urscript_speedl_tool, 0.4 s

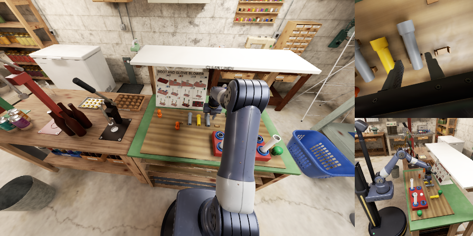R 227 618 578, 1 100 8, 99 -1 -11, 44. Base. Camera 703, 0 73 68, 100 0 0

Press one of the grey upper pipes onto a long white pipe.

speedl(in_tool([0.003, -0.001, 0.005, 0.01, 0.00, 0.01]), a=5)
rq_move(153)
set_base([0.000, 0.000, 0.000])
